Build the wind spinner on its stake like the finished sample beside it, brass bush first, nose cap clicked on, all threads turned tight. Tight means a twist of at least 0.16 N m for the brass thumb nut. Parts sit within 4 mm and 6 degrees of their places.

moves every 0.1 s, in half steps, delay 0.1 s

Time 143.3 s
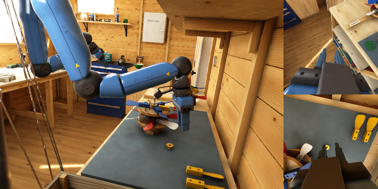C516 R546577412518598500510499401030e459537401 L440545578542573553564518425030e373543492

R518530407500532494500
R517532411500532494500
R514532418501528496500
R512532432501522496500
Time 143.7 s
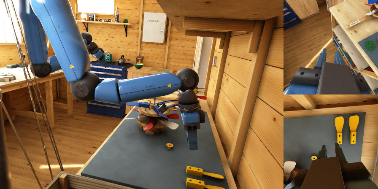C516 R550585392522598496486499401030e458537396 L440545578542573553564518425030e373543492

R508530456499514496500
R505526478499508497500
R503516492
hold
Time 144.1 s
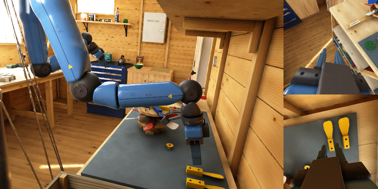C516 R552591384523597495477500403030e459537394 L440545578542573553564518425030e373543492

hold
hold
R496514501
R495528503
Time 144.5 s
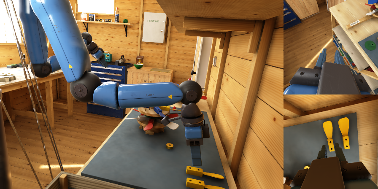C516 R552591384523597494477500403030e459537393 L440545578542573553564518425030e373543492

R495536503
R497538501500500500470
R498532499
R500522500
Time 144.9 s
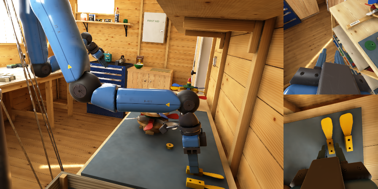C516 R551600384523597494477500403030e458537394 L440545578542573553564518425030e373543492

hold
R500502500
hold
hold
hold
